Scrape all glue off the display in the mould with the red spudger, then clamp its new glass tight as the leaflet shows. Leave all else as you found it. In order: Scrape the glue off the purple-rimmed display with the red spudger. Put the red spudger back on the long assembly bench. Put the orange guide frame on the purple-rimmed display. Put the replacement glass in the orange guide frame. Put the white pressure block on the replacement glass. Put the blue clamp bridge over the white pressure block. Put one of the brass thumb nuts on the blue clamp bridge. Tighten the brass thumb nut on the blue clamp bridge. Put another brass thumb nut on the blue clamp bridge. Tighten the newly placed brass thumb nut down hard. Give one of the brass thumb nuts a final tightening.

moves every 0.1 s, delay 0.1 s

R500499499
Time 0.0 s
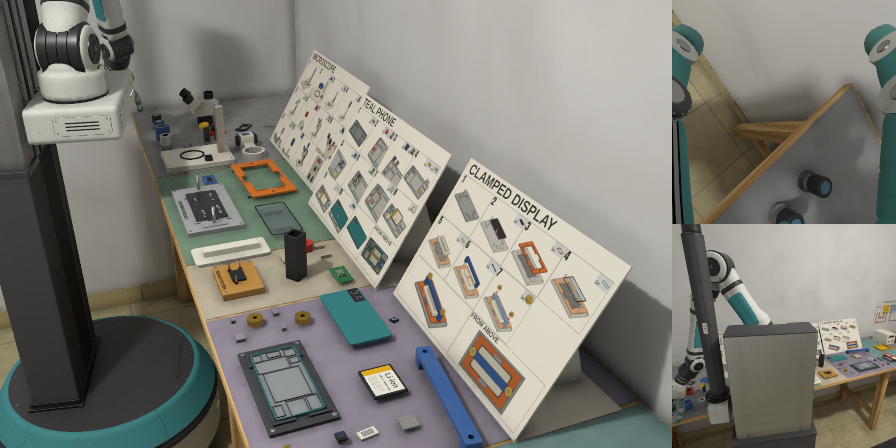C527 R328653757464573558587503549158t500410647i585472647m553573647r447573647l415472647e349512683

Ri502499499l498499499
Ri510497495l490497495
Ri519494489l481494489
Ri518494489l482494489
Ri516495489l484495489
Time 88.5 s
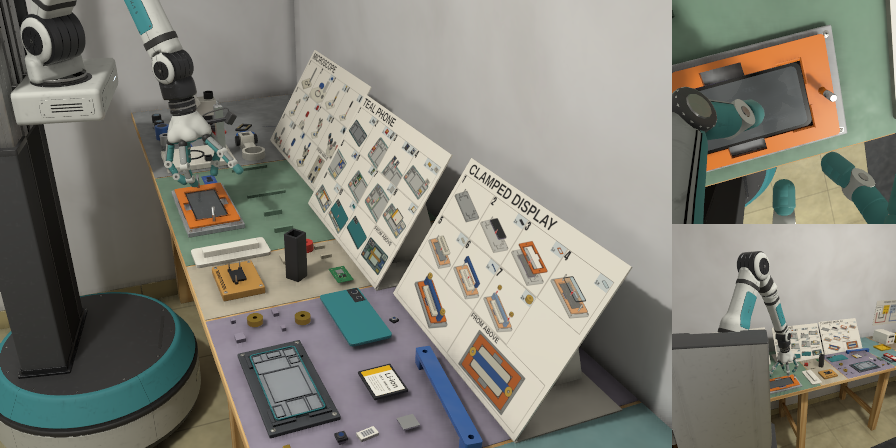C527 R419658620517598489431504428054t500466647i612464629m521528647r479529647l388463629e361511654

R501493482489480495500t500502500i501500500m499498500r501498500l500500501
R501496483488480496500t500505499i500500501m497496499r503496499l501500501
R501498482487481497500t500512495i497501503m493490495r507490495l505502504
R501501483487481498500t500496502i500500499m501502501r499502501l499500499
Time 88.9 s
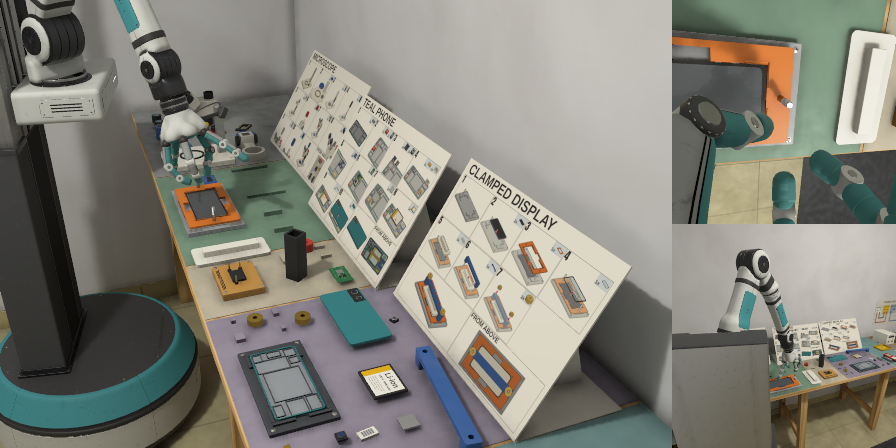C527 R421655612529594481457495410038t500474645i612464630m516522645r484523645l388464630e358510653

R501502482487481498500i502499498
R502504481486482499500i502499498
R501505482484482500500i503499497
R501506482484483500500t500499500i502499498
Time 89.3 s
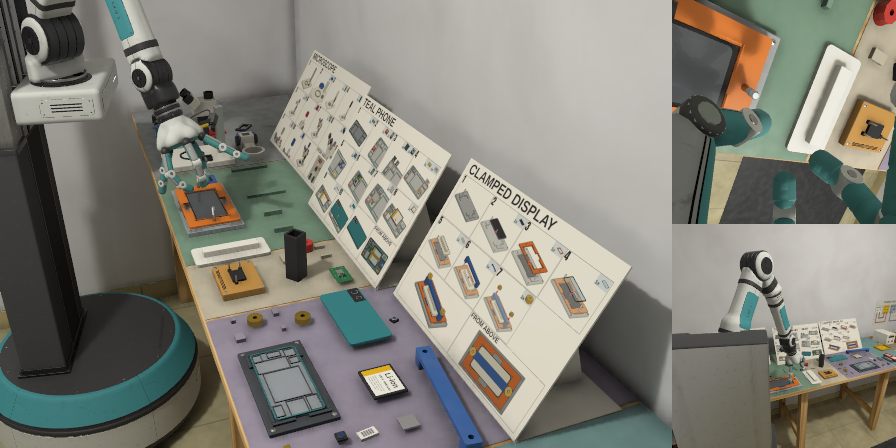C527 R422656604538588472484477404041t500471647i611464631m517523646r483523646l388464630e360511650

R501505483484483501500
R501505484484484501500
R501505486486486501500
R501504489489490502500
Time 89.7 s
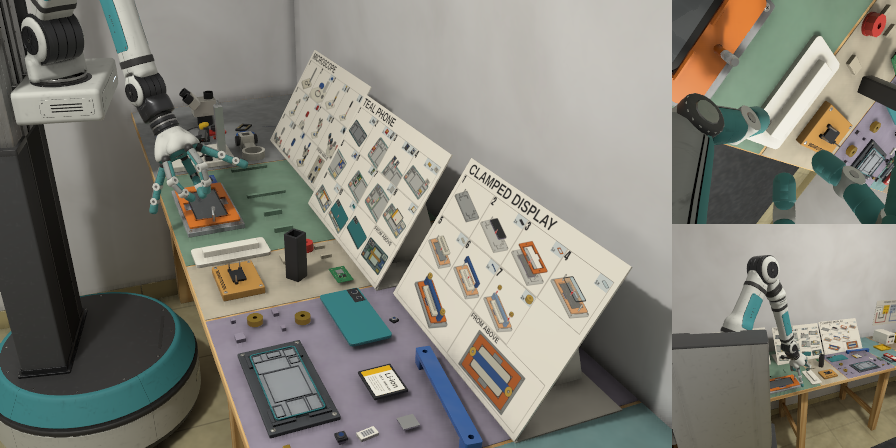C527 R423659596546580462509453412043t500470647i613463629m517524646r483524646l387464629e363515645

R501502492492494501500
R500500497496497500500
hold
R499499500
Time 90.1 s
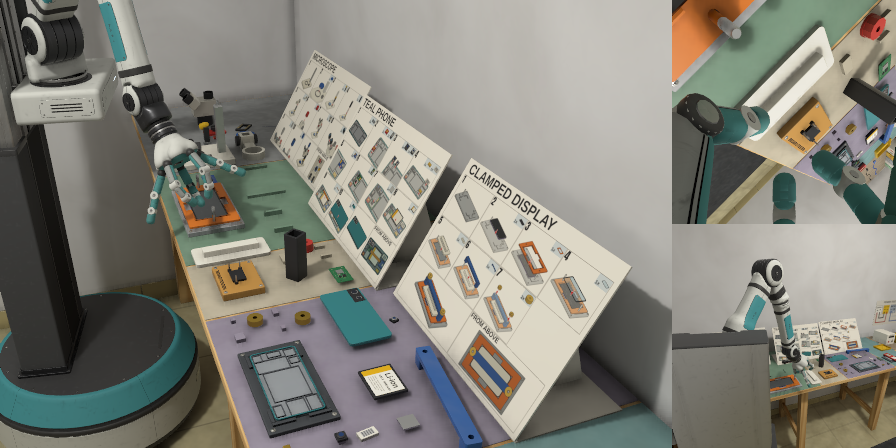C527 R424660592549576458520443420043t500470647i613463629m517524646r483524646l387464629e365517642

R499500500500500500500
R500500499500500501500
R505503496504500504500
R511507491508500509500
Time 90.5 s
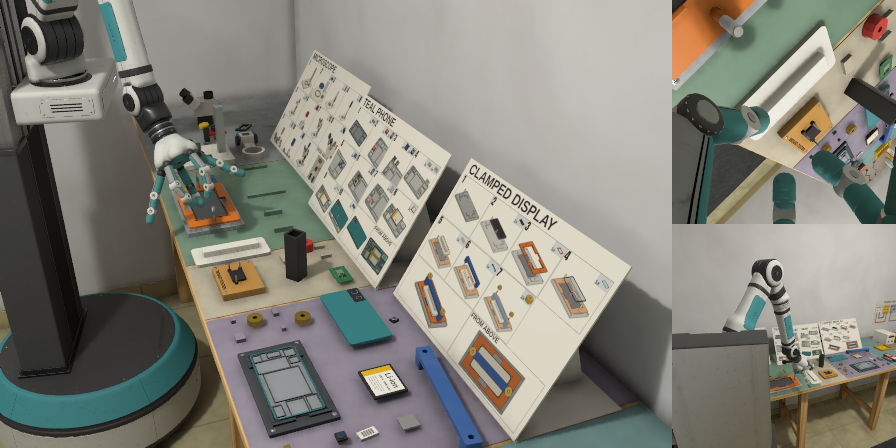C527 R424661592548577459521444419043t500470647i613463629m517524646r483524646l387464629e366517642

R516511486512500514500
R520513483514500517500
R521514482515500518500
R520515482516500518500
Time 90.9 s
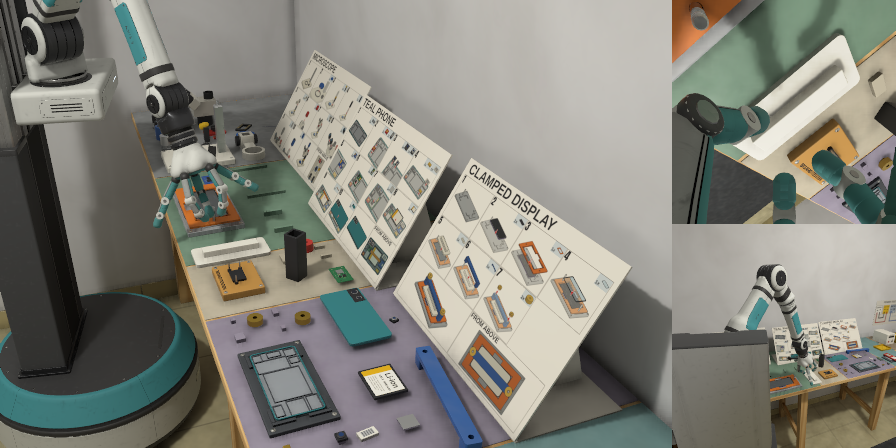C527 R432667586529592475531466411043t500470647i613463629m517524646r483524646l387464629e370522638

R520515482516500518500
R519514483514500516500
R513515489510500511500
R506516495506500507500
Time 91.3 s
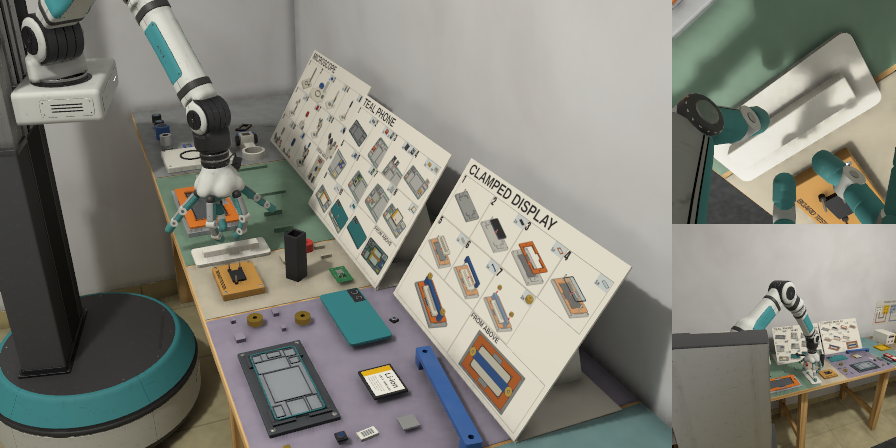C527 R440674579504600496536495407043t500470647i613463629m517524646r483524646l387464629e381537628

R502517498
R500517500
R499510500
hold
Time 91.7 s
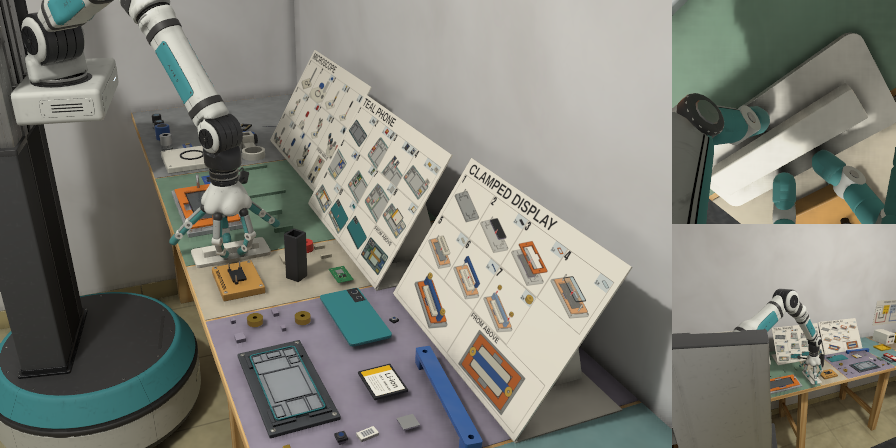C527 R441682578500600500536500407043t500470646i613463629m517524646r483524646l387464629e386546624

hold
Rt500501500m500499500r500499500
Rt500504500m498497500r502497500
hold
Rt500504500m498497500r502497500
Rt500504500m498497500r502497500
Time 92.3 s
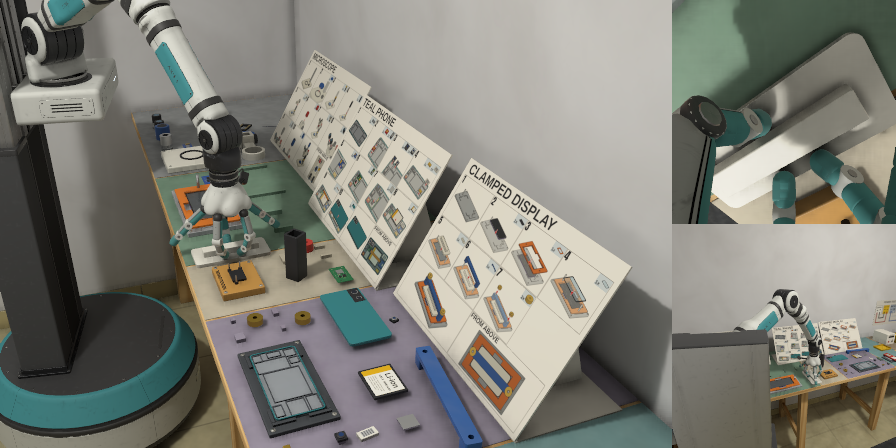C527 R441682578500600500536500407038t500473646i613463629m516522646r484522646l387464629e386547624

Rt500504500m498497500r502497500
Rt500504500m498497500r502497500
Rt500504500m498497500r502497500
Rt500499500m498497500r502497500
